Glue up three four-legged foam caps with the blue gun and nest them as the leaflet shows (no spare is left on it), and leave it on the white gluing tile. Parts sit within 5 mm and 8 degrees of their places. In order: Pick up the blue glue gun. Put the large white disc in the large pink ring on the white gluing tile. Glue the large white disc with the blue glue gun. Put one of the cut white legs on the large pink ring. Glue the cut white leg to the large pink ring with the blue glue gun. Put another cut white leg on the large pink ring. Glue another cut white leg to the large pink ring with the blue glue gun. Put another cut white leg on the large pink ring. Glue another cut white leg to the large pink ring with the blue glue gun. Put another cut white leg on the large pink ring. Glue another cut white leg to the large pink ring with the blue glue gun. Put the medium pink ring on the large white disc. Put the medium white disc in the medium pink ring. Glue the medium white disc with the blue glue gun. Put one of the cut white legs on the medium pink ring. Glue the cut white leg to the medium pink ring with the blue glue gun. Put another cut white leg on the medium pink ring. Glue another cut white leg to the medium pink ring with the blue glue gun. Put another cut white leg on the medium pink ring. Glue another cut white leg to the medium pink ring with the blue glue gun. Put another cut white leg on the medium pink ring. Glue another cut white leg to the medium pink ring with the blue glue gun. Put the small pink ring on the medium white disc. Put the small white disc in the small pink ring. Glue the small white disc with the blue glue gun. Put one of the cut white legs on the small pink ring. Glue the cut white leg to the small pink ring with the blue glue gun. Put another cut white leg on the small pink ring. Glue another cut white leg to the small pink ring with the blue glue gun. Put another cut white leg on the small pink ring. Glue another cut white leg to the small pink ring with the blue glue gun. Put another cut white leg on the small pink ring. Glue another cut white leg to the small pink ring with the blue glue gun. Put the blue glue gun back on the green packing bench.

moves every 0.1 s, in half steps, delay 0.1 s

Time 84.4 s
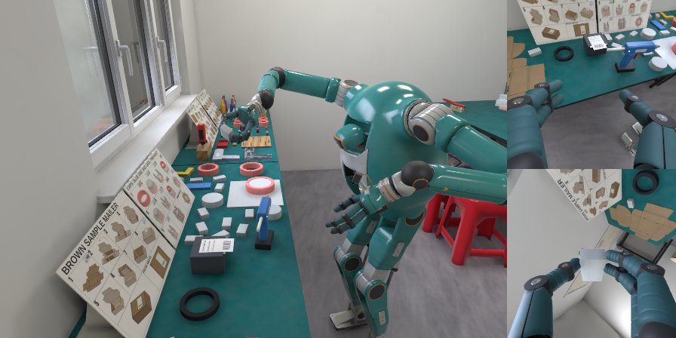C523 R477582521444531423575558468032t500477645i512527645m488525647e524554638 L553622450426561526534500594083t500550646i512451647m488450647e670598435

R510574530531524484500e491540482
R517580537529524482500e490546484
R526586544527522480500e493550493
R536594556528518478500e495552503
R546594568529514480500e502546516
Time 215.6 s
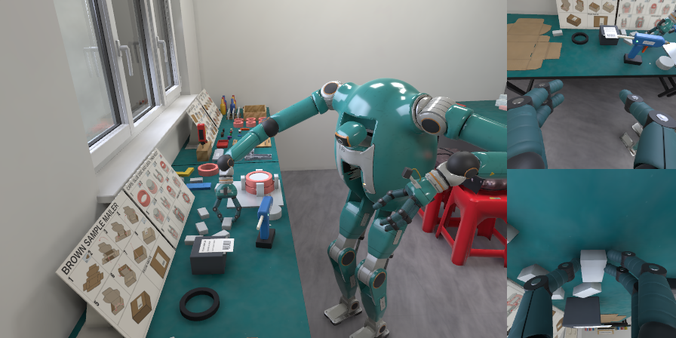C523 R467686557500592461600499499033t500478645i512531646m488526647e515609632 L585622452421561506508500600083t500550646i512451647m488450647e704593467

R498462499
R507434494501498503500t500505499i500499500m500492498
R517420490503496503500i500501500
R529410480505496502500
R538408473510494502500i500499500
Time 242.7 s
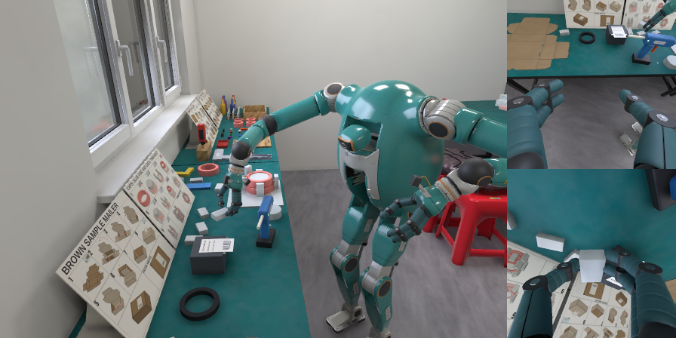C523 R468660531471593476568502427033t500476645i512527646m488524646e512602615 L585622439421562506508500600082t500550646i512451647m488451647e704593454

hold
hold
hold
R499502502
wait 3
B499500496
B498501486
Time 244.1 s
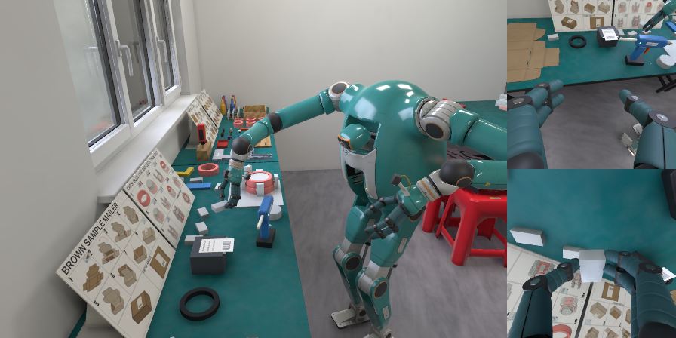C523 R467661550468593479560502420033t500476645i512527646m488524646e521602628 L572622444423562516520500598082t500550646i512451647m488451647e692593446

B491504427
R500500498 B491505427
B491504429
B492504436
B493503445
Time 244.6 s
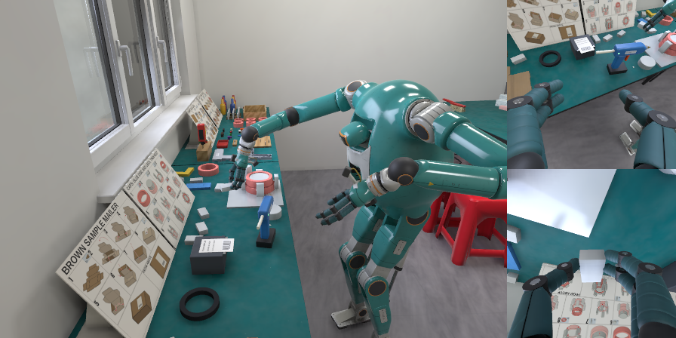C523 R472660588464593487539502408033t500476645i512527646m488524646e545602653 L549622461429562534543500590082t500550646i512451647m488451647e662593433

B495502457
B496501471
B498501486
hold
hold
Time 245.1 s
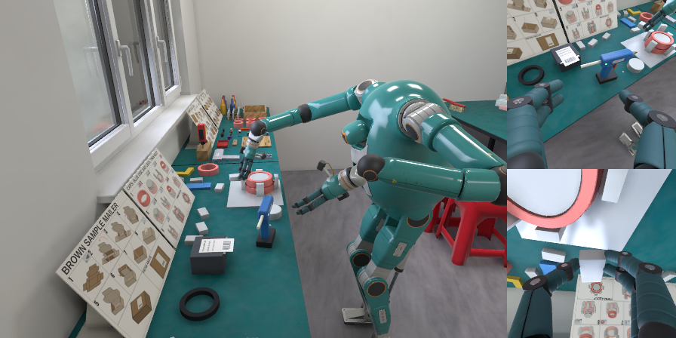C523 R481660613463593493523502403033t500476645i512526646m488524646e561602664 L535622475435562545557500582082t500550646i512451647m488451647e645593429

hold
hold
hold
hold
R511498489504494498500 L498516514500496504500
R522496478508484495500 L494534533503492508500
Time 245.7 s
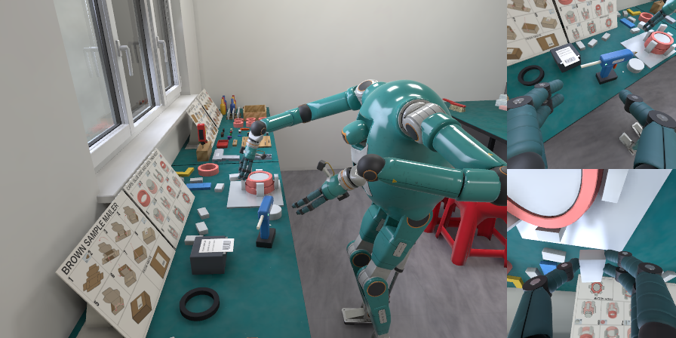C523 R481660613463593494523502403033t500476645i512526646m488524646e561602664 L535622475435562545557500582082t500550646i512451647m488451647e645593429

R531492468511476493500 L491552551505484511500
R532490464513470491500 L491562561506480515500e505584526
R540492457517462486500 L488568572508478519500e506640558
R547490449518454484500 L482570576508478521500
R554486438518444480500 L478572579509476523500
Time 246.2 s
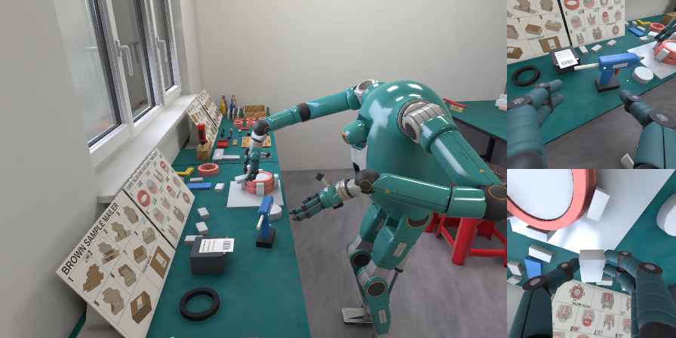C523 R489659605471596496546510412033t500476645i512526646m488524646e558599661 L533636488423551538545502590082t500550646i512451647m488451647e646611435

R561488429518438478500 L479578581509476523500
R562486423518436476500 L474576577508478521500
R560486421514438476500 L470574576506480519500
R554486424510442479500i500497499m500495499 L465566566506484517500
R545490433508450481500 L464554554505488513500
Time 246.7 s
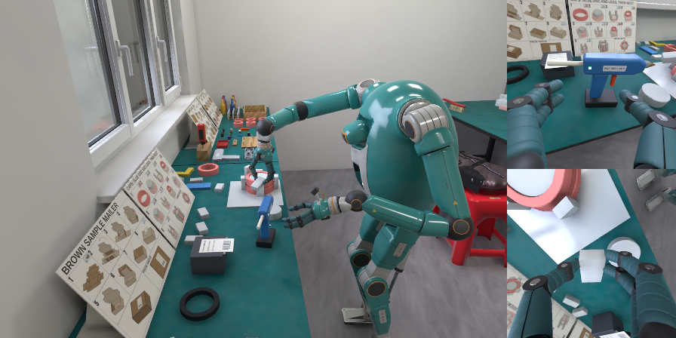C523 R505655586492600500587507452033t500476645i512526646m488524646e552595648 L525655509408532524525501597082t500550646i512451647m488451647e650648474

R537490434504460483500 L466538538
R529492434503470488500 L472524523
R520496444501482492500 L483512510
R509498455500492496500 L494506503
R503498474
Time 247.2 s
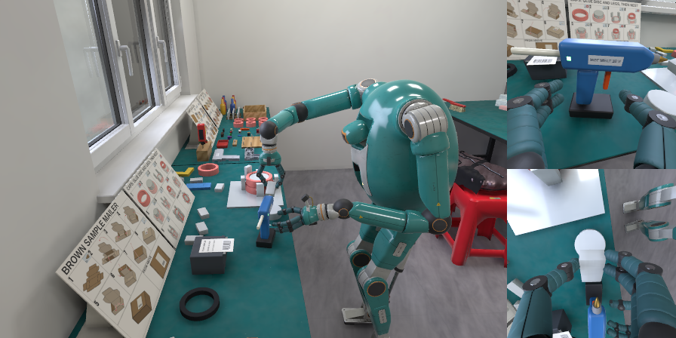C523 R515652569504600504599496483032t500476645i512526646m488525646e549593632 L517664518405526519520500598082t500550646i512451647m488451647e646654491

hold
hold
hold
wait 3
R498500500
hold
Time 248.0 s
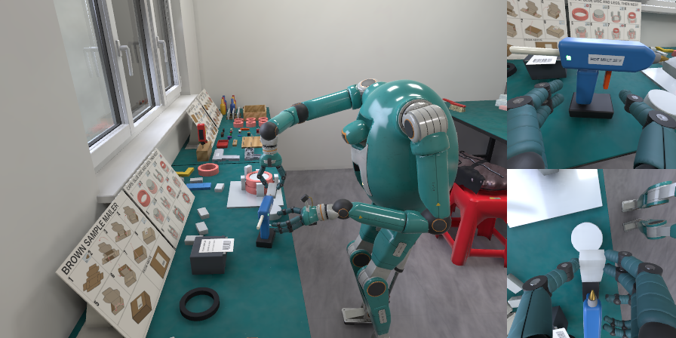C523 R515652565505600503599496484032t500476645i512526646m488525646e549593629 L517665518405526519520500598082t500550646i512451647m488451647e646654491

hold
hold
R501498490500500502500 L483504506500498502500t500497500i500501500m500502500
R502498480498500502500 L467510512t500494500i500504500m500505500
R500498480 L463512512t500498500i500501500m500502500
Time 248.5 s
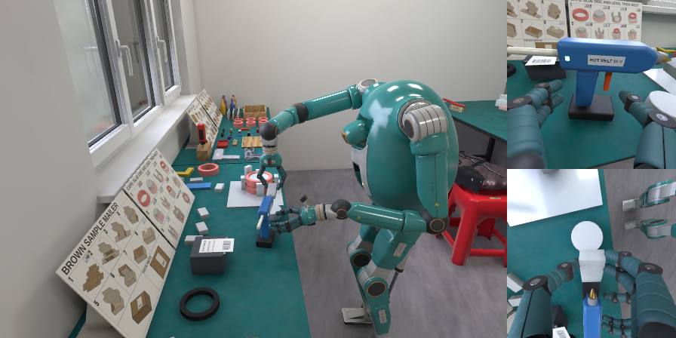C523 R515652564504600503599496484032t500476645i512526646m488525646e549593628 L515665519405525519519500598081t500549646i512451647m488451647e645655492

R496500484 L467510508t500501500m500499500
R499500490 L470508505m500498500
L476506501
L481504496
L487504493
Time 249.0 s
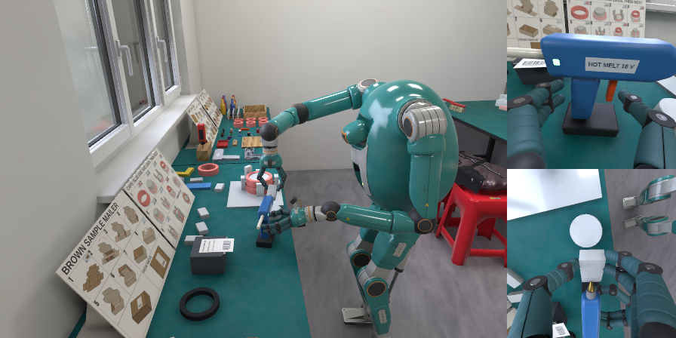C523 R515652561504600503599497484032t500476645i512526646m488525646e549592625 L507667520405525519519500598079t500549646i512452647m488452647e637656495

L493502495
L498500498
hold
Lt500496500i500504500m500504500
Lt500495500m500505500
Li500505500m500505500
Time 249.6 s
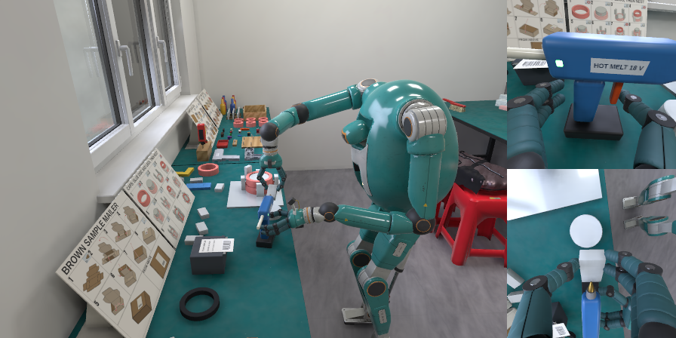C523 R515652561504600503599497484032t500476645i512526646m488525646e549593625 L506668520405525519519500598077t500547646i512454647m488453647e635656494

Lt500502500i500505500m500505500
Li500505500m500505500
Li500505500m500505500
Li500505500m500505500
Li500505500m500505500
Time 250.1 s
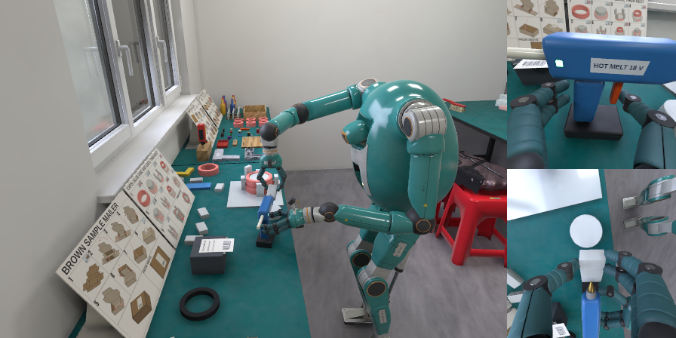C523 R515652561504600503599497484032t500476645i512526646m488525646e549593625 L506668520405525519519500598070t500548646i512460647m488461647e635656494

Li500505500m500505500
Li500505500m500505500
Li500505500m500505500
Li500505500m500505500
Li500505500m500505500
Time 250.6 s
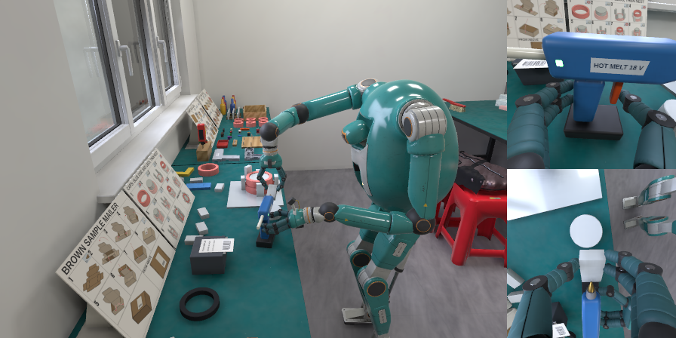C523 R515652561504600503599497484032t500476645i512526646m488525646e549593625 L506668520405525519519500598064t500548646i512467647m488467647e635656494

Li500506500m500499500
Li500506500m500499500
Lt500496499i500503499m500503499
Lt500485499i500510497m500512498
Lt500474496i500518494m500519495
Lt500472495i500522493m500522494
R500500500 Lt500474494i500524493m500524493
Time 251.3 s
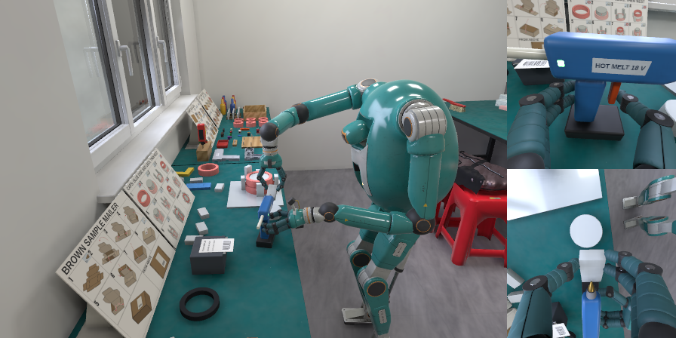C523 R515652561504600503599497484032t500476645i512526646m488525646e549593625 L505668519405525519519500598051t500540645i512473646m488471646e635656494

Lt500476494i500525492m500525493
hold
Li500524492
Lt500481496i500518495m500518495
Lt500493499i500506499m500506499
Lt500501500i500499500m500499500
Lt500502500i500498500m500498500
Lt500502500i500497500m500497500
Lt500501500i500497500m500497500
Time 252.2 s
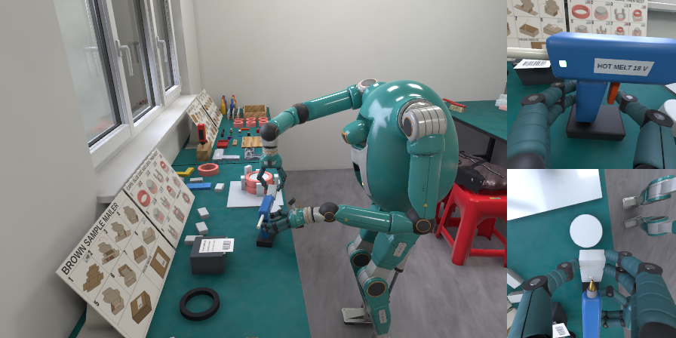C523 R515652561504600503599497484032t500476645i512526646m488525646e549593625 L506668520405525519519500598052t500541645i512473647m488471647e635656494

Lt500508500i500482500m500484500
Lt500510500i500478499m500480499
Lt500510500i500484500m500486500
Lt500504500i500494500m500495500
Lt500497500
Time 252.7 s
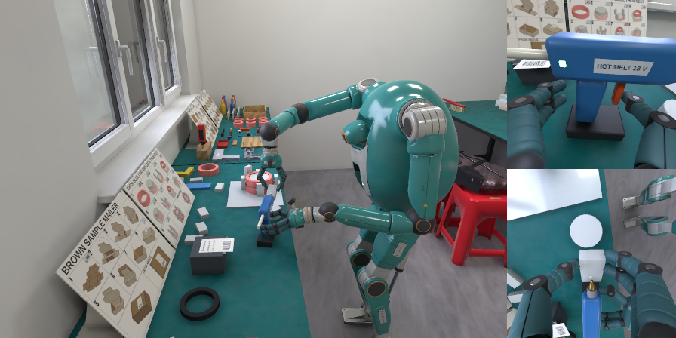C523 R515652561504600503599497484032t500476645i512526646m488525646e549593625 L506668520405525519519500598083t500553645i512453647m488453646e635656494

Lt500493500i500501500
R500500504 Lm500501500
R505500526498500500500 Lt500496500
R507496549498502500500
R505484560496514502500 Lt500497500
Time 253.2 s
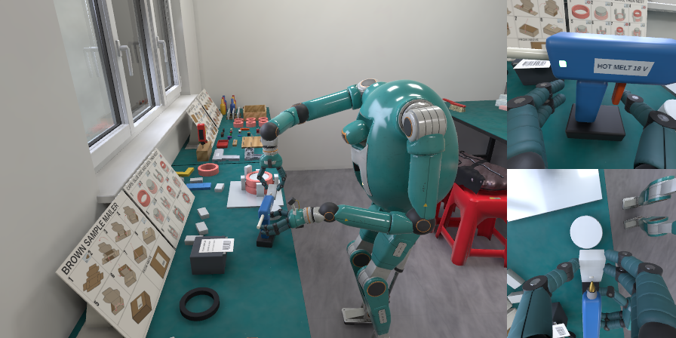C523 R515652562504600502599497484032t500476645i512526646m488525646e549593628 L506668520405525519519500598079t500550645i512453647m488453647e635656494

R498474559492526505500
R493478547491542507500
R490486537487554509500 Lt500497500
R486488534483564510500e517506561
R484488536479572508500
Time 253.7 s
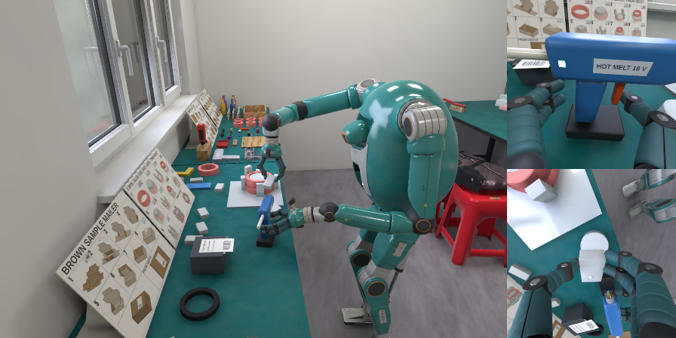C523 R514647577497600495590500456032t500476645i512526646m488525646e551594646 L506668520405525519519500598078t500549645i512453647m488453647e635656494

R482492536475578507500
R482494536470580505500
R482496536468580503500t500507498i500496499m500494499 Lt500497501
R482496536466580502500i500495499m500493499
R482498536462580498500t500508498
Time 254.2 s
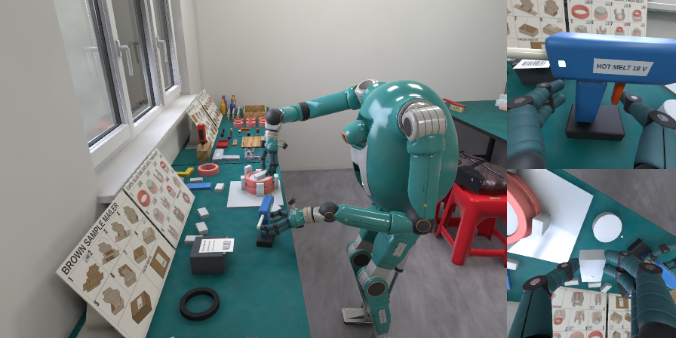C523 R509645586481596478539487409032t500476645i512526646m488525646e559599662 L506668520405525519519500598078t500548645i512453647m488453647e635656494

R480500534459578494500m500492498 Lt500497500
R480502534457576493500t500509498i500494499
R480502534453574491500
R480504534450572487500
R480506534448570486500
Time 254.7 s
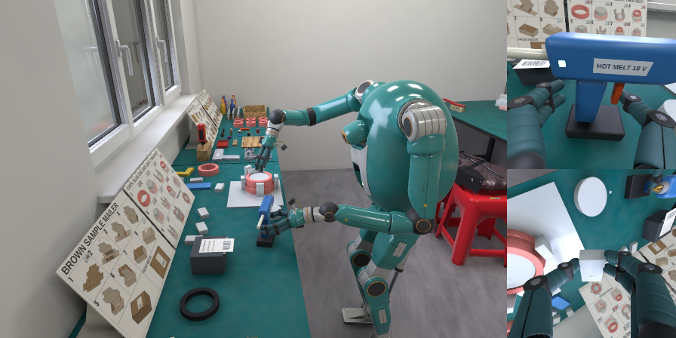C523 R503645595464586463471452417032t500476645i512526646m488524647e571610673 L506668520405525519519500598077t500547646i512453647m488453647e635656494

R479508532446566484500
R479508532444564482500 Lt500497499
R479510532442562480500
R479512532439558478500
R479516532437556477500
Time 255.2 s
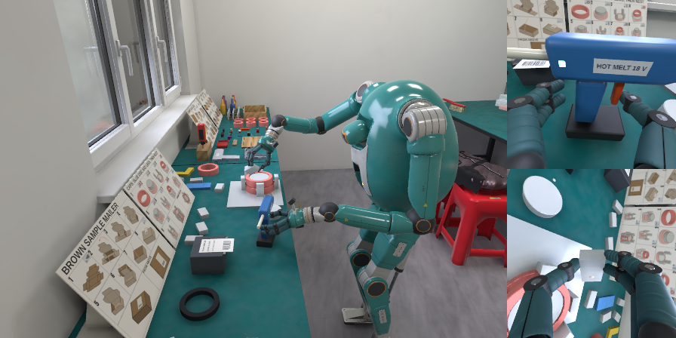C523 R497646604450571450427435481032t500476645i512526646m488524647e585623676 L506668520405525519519500598077t500547645i512453647m488453647e635656494

R479518532435552475500
R481520530439546474500
R483520528441540476500 Lt500498500
R484520524447534480500
R486524522454528481500
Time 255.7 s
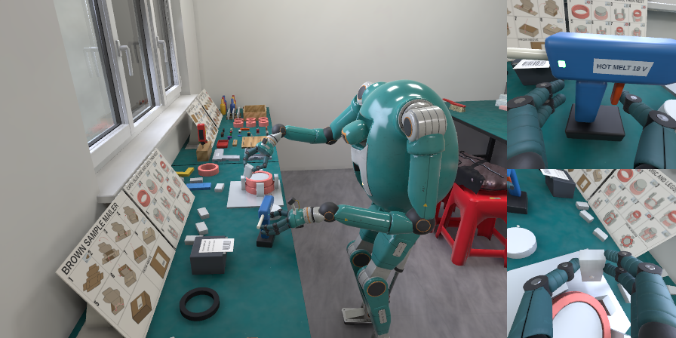C523 R492651612439552440421463549032t500476645i512526646m488524647e596636671 L506668520405525519519500598077t500547645i512453647m488453647e635656494

R488530521464520484500 Lt500498501
R488538521470516487500t500506498i500497499m500494498
R492544519483510492500
R495542513494504499500 Lt500497500
R498526504
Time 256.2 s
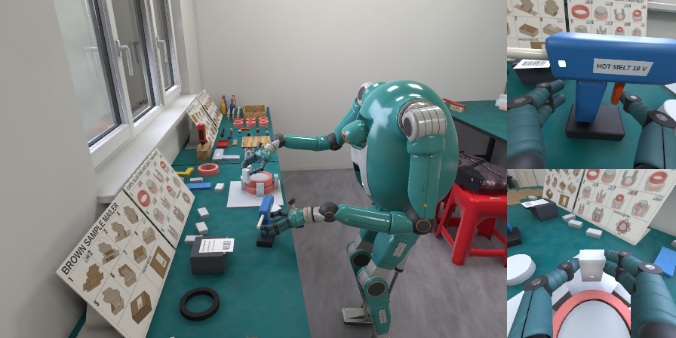C523 R489658617434542437428492569032t500476645i512526646m488524647e600641666 L506668520405525519519500598078t500548646i512453647m488453647e635656494

hold
R500500500
hold
R500502502
R505512506500500498500
R509522509502500496500
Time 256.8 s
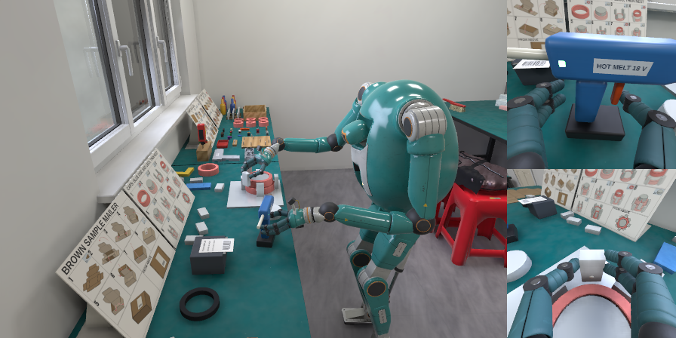C523 R488663618434541437429493570032t500476645i512526646m488524646e601642665 L506668520405525519519500598077t500548646i512453647m488453647e635656494

R511518509
R511508509
R507502505
hold
hold
